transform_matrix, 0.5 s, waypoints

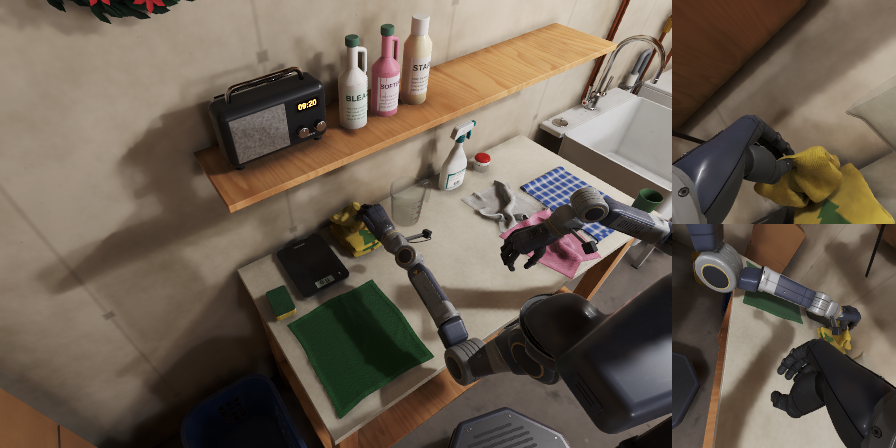R 386 -11 152, 0 0 -100, 26 96 0, 26, tips 15 26 124, 21 67 125, 4 67 125, -13 68 122, -28 70 109. L 721 316 140, 79 21 -58, -56 -15 -81, 0, tips 15 -40 124, 22 -53 126, 3 -52 126, -12 -47 122, -28 -49 109. Base. Camera -140 632 1055, 67 -17 -72, -29 -96 -5
right matrix: -0.965 0.263 -0.002 0.386 0.263 0.965 -0.003 -0.011 0.001 -0.003 -1.000 0.152; gripper: 0.026; thumb: 0.015 0.026 0.124; index: 0.021 0.067 0.125; middle: 0.004 0.067 0.125; ring: -0.013 0.068 0.122; little: -0.028 0.070 0.109
left matrix: 0.256 -0.562 0.786 0.721 -0.967 -0.148 0.208 0.316 -0.001 -0.814 -0.582 0.140; gripper: 0.000; thumb: 0.015 -0.040 0.124; index: 0.022 -0.053 0.126; middle: 0.003 -0.052 0.126; ring: -0.012 -0.047 0.122; little: -0.028 -0.049 0.109
base: 0.000 0.000 0.000

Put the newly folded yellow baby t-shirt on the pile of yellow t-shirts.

right matrix: -0.965 0.263 -0.001 0.386 0.263 0.965 -0.003 -0.011 0.000 -0.003 -1.000 0.152
left matrix: 0.255 -0.569 0.782 0.707 -0.967 -0.151 0.206 0.311 0.001 -0.809 -0.588 0.125; thumb: 0.019 -0.074 0.107; index: 0.019 -0.031 0.116; middle: 0.005 -0.041 0.120
